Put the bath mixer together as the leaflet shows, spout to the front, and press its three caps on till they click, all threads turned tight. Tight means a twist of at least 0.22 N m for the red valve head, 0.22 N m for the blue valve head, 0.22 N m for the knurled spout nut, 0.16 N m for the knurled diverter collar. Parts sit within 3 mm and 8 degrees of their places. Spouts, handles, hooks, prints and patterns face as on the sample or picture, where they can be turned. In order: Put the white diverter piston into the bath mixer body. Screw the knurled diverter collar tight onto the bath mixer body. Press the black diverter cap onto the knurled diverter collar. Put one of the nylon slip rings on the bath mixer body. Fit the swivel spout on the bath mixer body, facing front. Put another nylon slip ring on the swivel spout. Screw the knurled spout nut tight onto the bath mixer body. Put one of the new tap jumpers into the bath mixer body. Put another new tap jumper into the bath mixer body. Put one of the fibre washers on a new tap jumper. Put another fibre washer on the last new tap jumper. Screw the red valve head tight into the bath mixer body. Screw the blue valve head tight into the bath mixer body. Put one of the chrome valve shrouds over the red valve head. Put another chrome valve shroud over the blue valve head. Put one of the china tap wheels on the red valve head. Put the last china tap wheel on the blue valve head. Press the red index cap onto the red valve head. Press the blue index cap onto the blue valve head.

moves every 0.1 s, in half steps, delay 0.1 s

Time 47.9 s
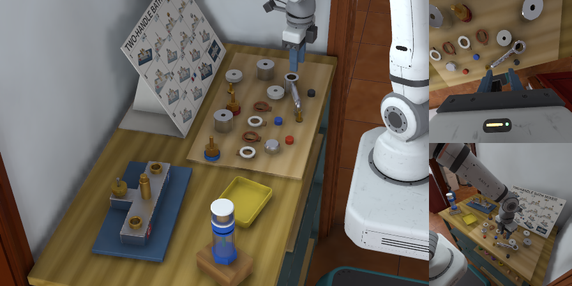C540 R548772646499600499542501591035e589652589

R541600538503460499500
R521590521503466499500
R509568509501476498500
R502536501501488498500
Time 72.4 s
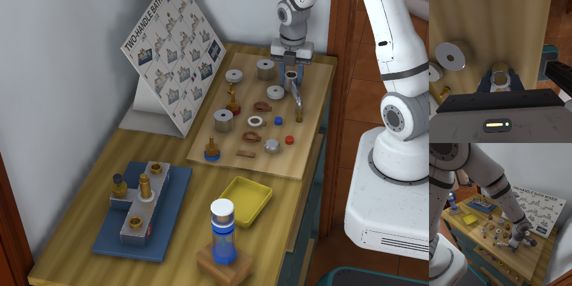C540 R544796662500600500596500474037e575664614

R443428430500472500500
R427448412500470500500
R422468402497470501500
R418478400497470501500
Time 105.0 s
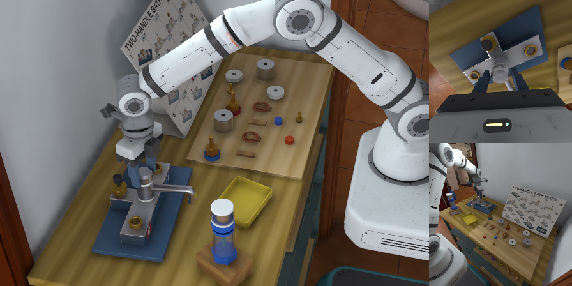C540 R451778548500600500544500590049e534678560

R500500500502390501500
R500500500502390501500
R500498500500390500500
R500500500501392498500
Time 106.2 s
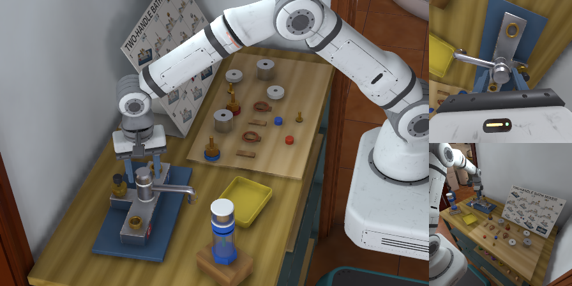C540 R451778548500600500403500474049e534678560

hold
hold
R500500500500500500479
hold
hold
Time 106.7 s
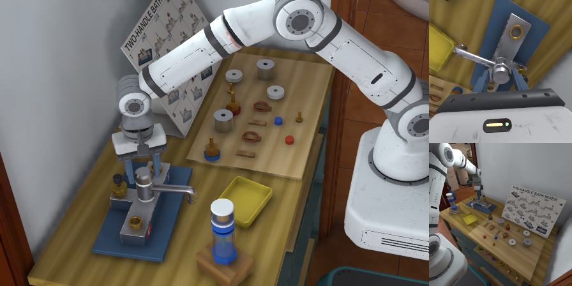C540 R451778548500600500405500469049e534678560

hold
hold
hold
R502498501500508500500
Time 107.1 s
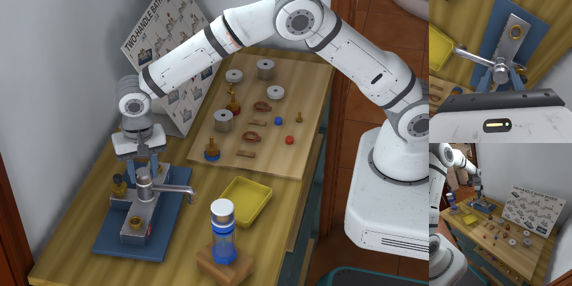C540 R451778548500600500405500469039e534678560

R502500501500544500500
R502500501500584500500
R502500501500604500500
R504500502500610500500
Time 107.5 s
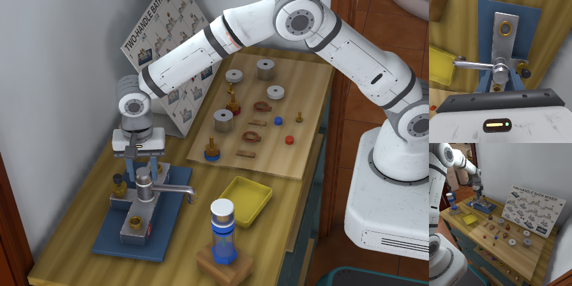C540 R451778548500600500400500507039e534678560

R504500502500610500500
R504500502499610502500
R504500502499612502500
R504500502500612500500
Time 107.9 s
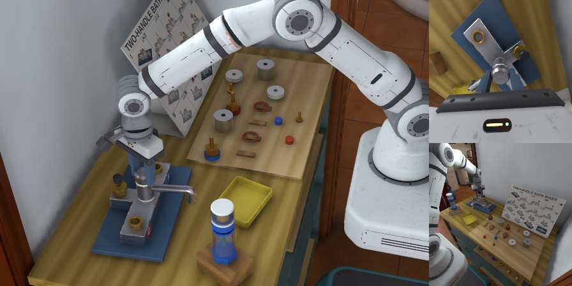C540 R451778548500600500434500575039e534678560

R504500502498610499500
R504498500498610499500
R504498500498610499500
R504498500498612499500
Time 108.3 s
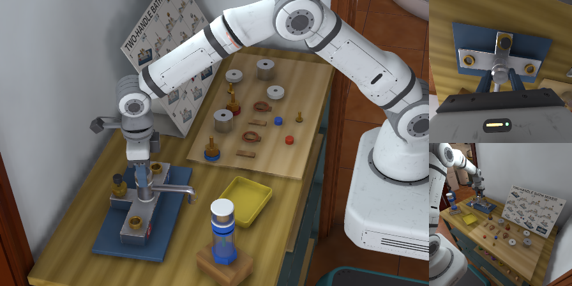C540 R451779548500600500506500600039e534678560

R504498500498612499500
R504498500497610501500
R504498500497610501500
R503498499497610501500
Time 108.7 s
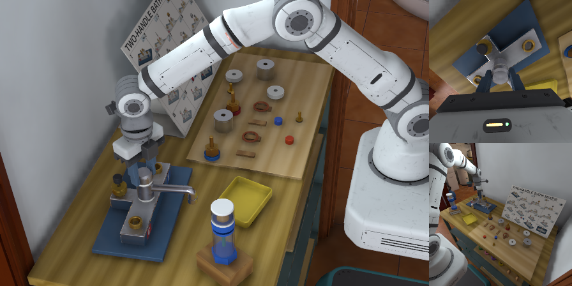C540 R451779548500600501574499567039e534678560

R503498499497612501500
R503498499499612502500
R503498499499610502500
R503498499499610502500
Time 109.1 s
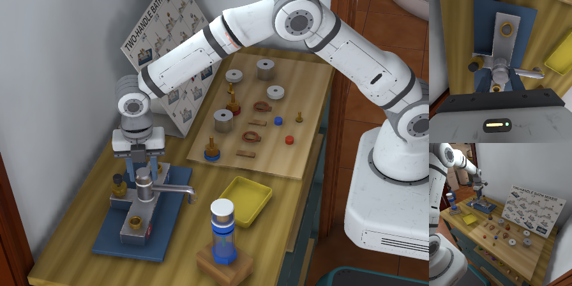C540 R451779548501600500600499495039e533678560

R503498499499610502500
R503498499500610500500
R503498499500612500500
R503498499500604500500
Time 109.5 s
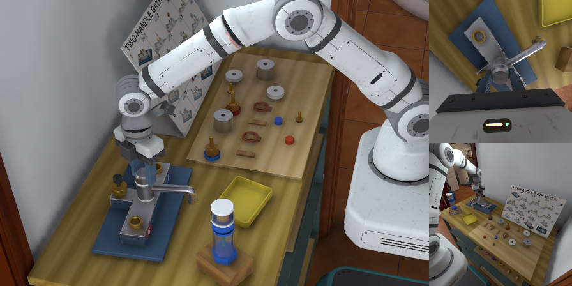C540 R451779548500600500568499427039e534678560

R503498499500568500500
hold
hold
hold
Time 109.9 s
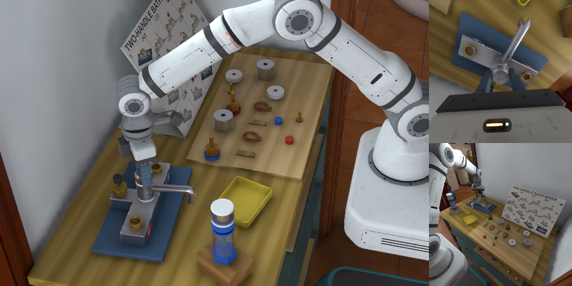C540 R451779548500600500534499406039e534678560

R502498501500500500510
hold
hold
hold
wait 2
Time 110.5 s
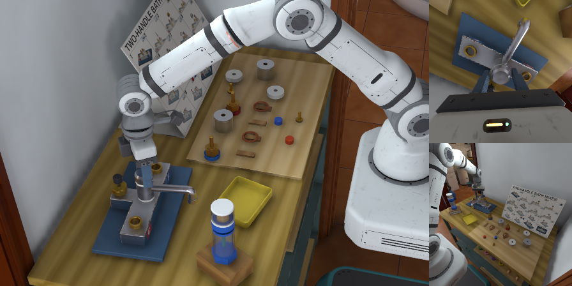C540 R452779548500600500534499406049e534678560

R500500500500478500500
R500500500502436501500
R501500498502404501500
R501498498500394500500
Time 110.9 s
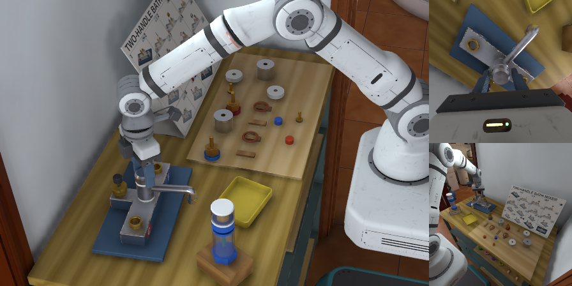C540 R452779548500600500559500420049e534678560

R500498500500392500500
R499500502500392500500
R500500500500392500500
R500500500501392498500
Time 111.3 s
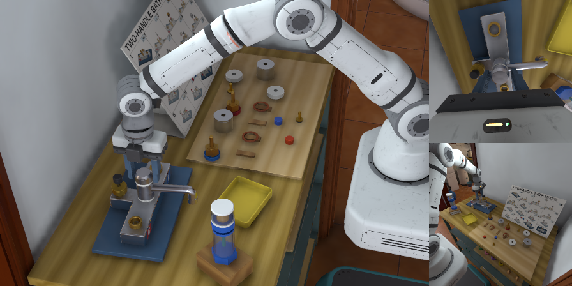C540 R452779548500600500599500483049e534678560

R500500500501392498500
R500500500500392500500
R500498500500392500500
R502498501500392500500
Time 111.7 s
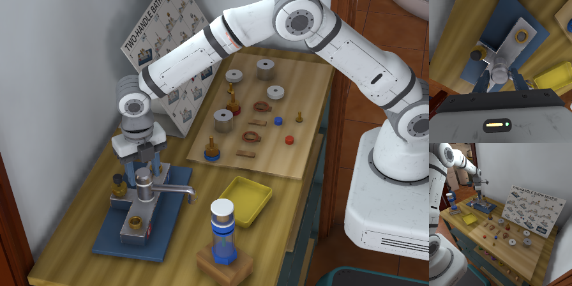C540 R451779548500600500583500556049e534678560

R501500498500392500500
R500500500500392500500
R500500500500392500500
R500500500500392500500
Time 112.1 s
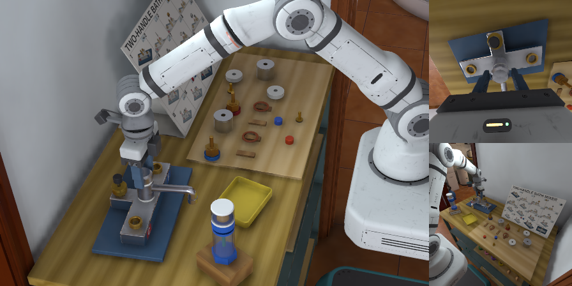C540 R451779548500600500520500598049e534678560

R500500500502392501500
R500498500502392501500
R501498498500392500500
R500500500500392500500
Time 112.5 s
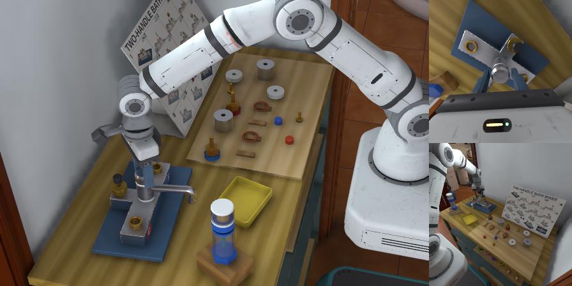C540 R451779548500600500446500584049e534678560

R502500501500394500500
R502500501502394501500
R500498500502392501500
R500500500501392498500
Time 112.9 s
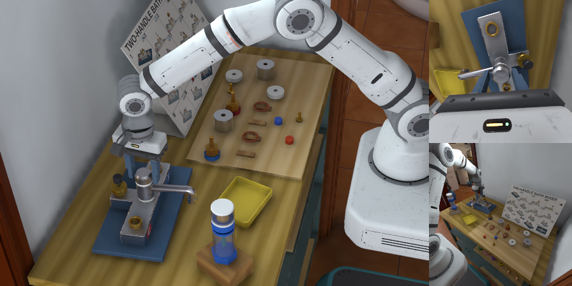C540 R452779548500600500403500524049e534678560

R500500500501414498500
R500500500500456500500
hold
hold
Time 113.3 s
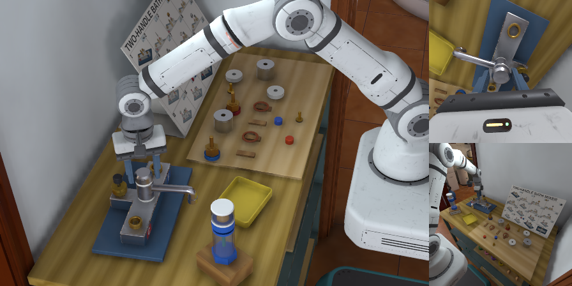C540 R451779548500600500403500476049e534678560

R500500500500500500500
hold
hold
R500500500500500500479
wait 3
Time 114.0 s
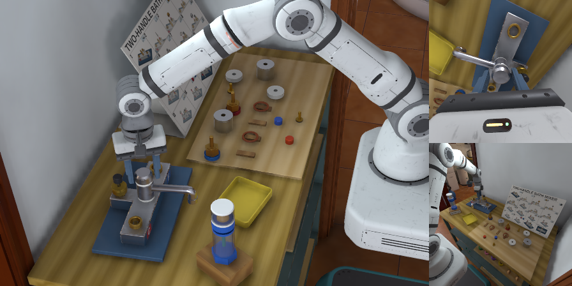C540 R451779548500600500403500476045e534678560

hold
hold
R502498501500524500500
R502500501500564500500
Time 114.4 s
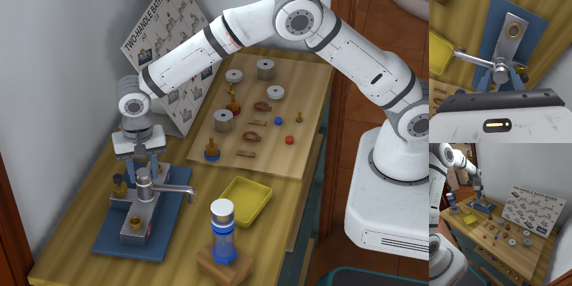C540 R451779548500600500403500477039e534678560

R502500501500594500500
R502500501500606500500
R502500501500608500500
R502500501500608500500
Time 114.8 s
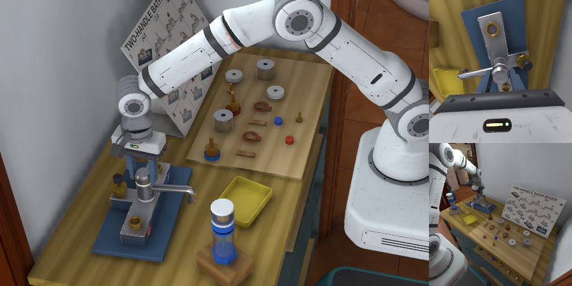C540 R451779548500600500409500541039e534678560

R502500501500608500500
R502500501500608500500
R502500501500608500500
R503498499499608502500
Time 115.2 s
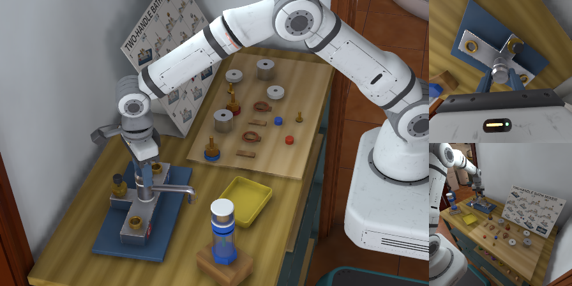C540 R451779548500600500463500593039e533678560

R503498499499608502500
R503498499500608500500
R503498499498608499500
R503498499498608499500
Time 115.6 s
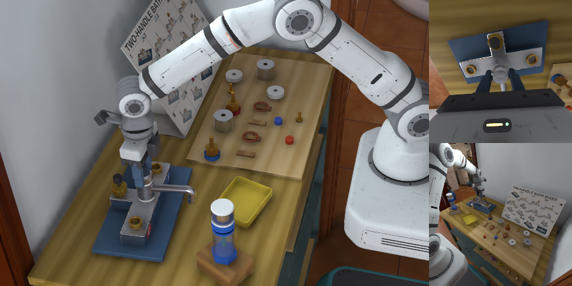C540 R451779548500600500537500593039e534678560

R503498499498608499500
R503498499499608502500
R503498499499608502500
R503498499499606502500
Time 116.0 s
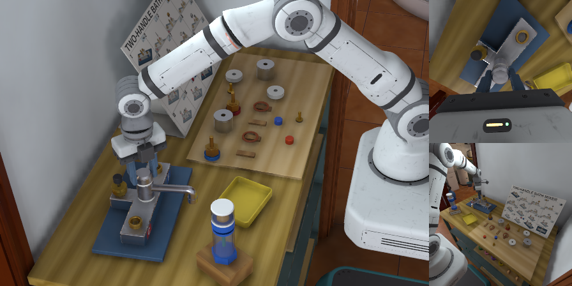C540 R451779548500600501591499541039e533678560

R503498499497608501500
R503498499499608502500
R503498499499596502500
R503498499499574502500
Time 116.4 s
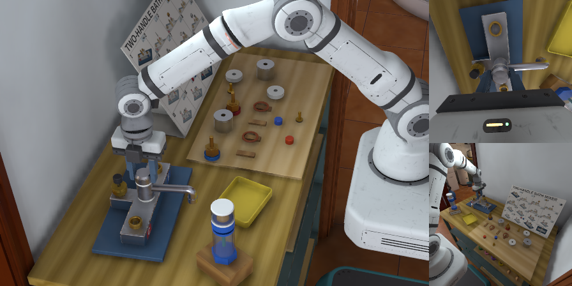C540 R451779548501600500595500468040e533678560

R502498501500552500500
R504500502500534500500
R503500499500520500500
R503500499500510500500
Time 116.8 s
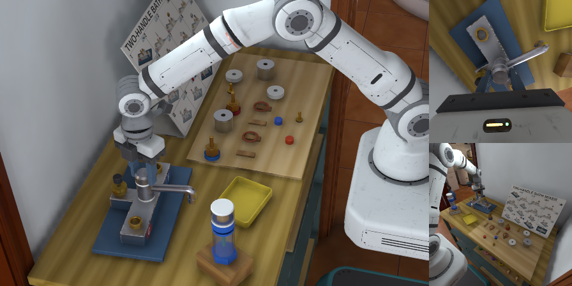C540 R451779548500600500579499439040e533678560

hold
hold
R501498498500514500500
R501498498500526500500
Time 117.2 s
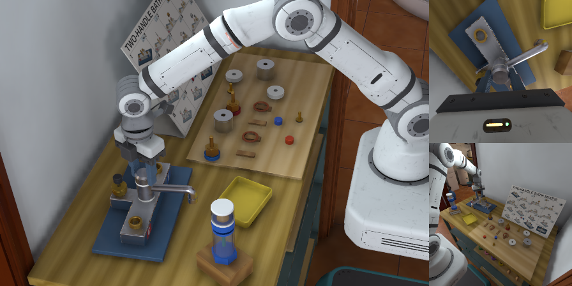C540 R451779548500600500577500437040e534678560

R501498498500522500500
hold
hold
R503500499500514500500
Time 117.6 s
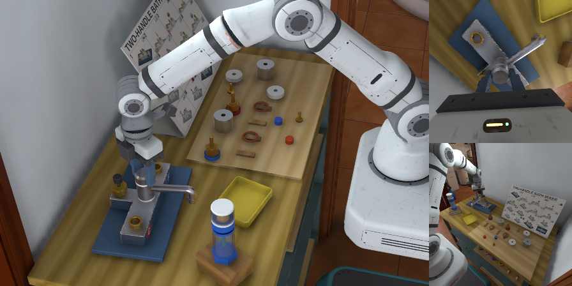C540 R451779548500600500569500428039e533678560

R503500499500524500500
R503500499500522500500
hold
hold
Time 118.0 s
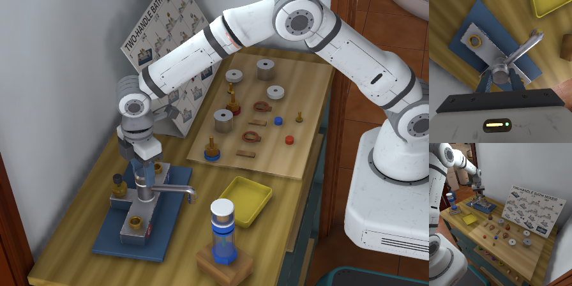C540 R451779548500600500561500421039e534678560

R503500499500502500512
hold
hold
hold
hold
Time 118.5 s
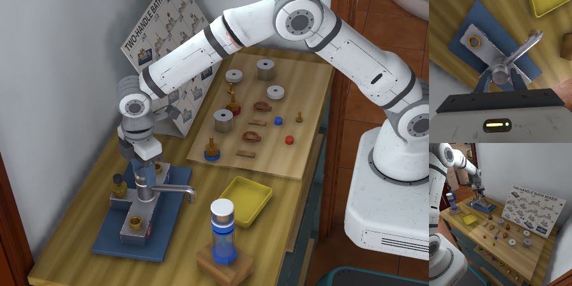C540 R452779548500600500560500420049e534678560

hold
R500494500
R500472500
R502450508500498500471
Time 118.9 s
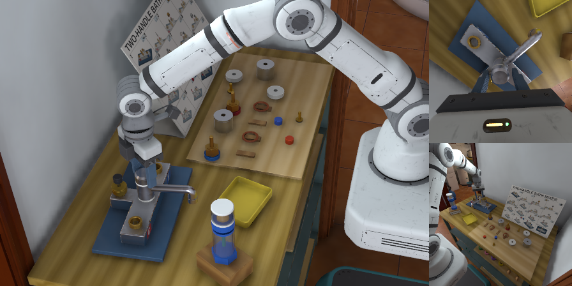C540 R452778548500600500560500420051e534678560

R515444538500492500500
R533456573500484500500
R544478599500480500500
R549496609500478500500
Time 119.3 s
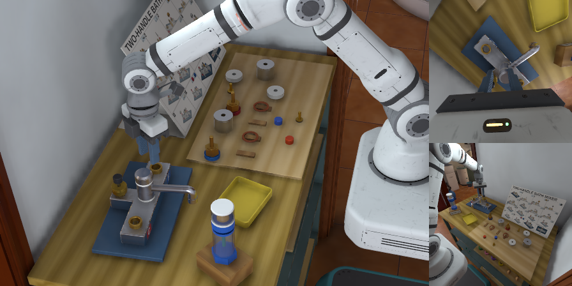C540 R456769558500600500566500425028e539672564

R551508610501478498500
R549512609500478500500
R548512611500478500500
R550512612501478498500
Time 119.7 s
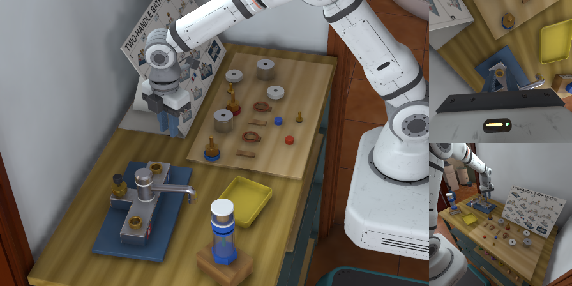C540 R466770581500600499577500436022e547667573

R550510612503480499500
R549512609503480499500
R549512609500478500500
R548512611500478500500
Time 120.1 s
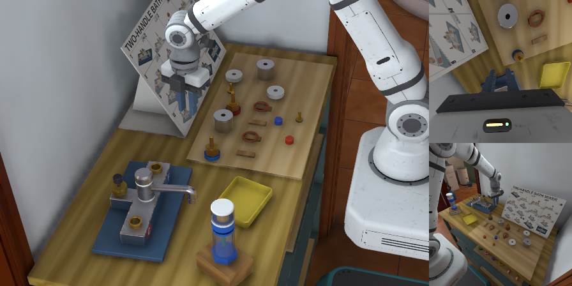C540 R476773604500600500586500449022e552664582

R550512612501478498500
R549510609503478499500
R549512609501480498500
R551514610500480500500
